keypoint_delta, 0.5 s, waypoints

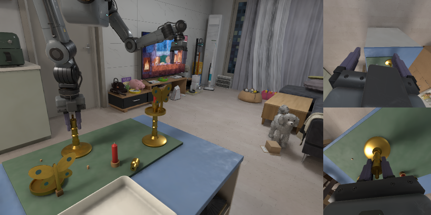R -329 332 651, 0 100 0, 87 0 49, 27. L 107 124 1195, -2 98 -17, 64 -12 -76, 94. Base. Camera 456, 2 34 94, 100 -5 0

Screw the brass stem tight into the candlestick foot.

R500501500480500497520500503 L500500500 B500500500
